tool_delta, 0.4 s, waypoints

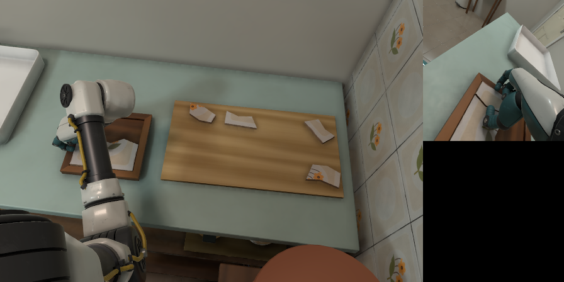R -282 759 428, -2 100 -2, -100 -2 5, 22, tips 17 21 107, 17 71 108, 6 45 63, -10 42 56, -22 41 52. Base. Camera 779, 4 85 52, 100 -4 0

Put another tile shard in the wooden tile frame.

R501499500500500500497t499500500i500499500m500500500r500500500l501500500 B500500500
